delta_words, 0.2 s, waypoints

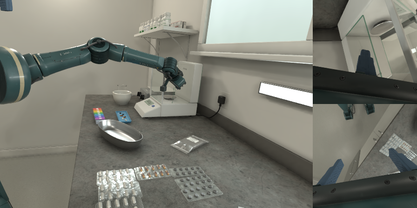R -297 -62 315, 0 100 0, 46 0 89, 110. L 127 166 1008, 32 55 77, -68 -44 59, 0. Camera 350, 2 26 97, 100 -8 0

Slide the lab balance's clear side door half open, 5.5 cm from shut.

R right 0 L left 4 near 22
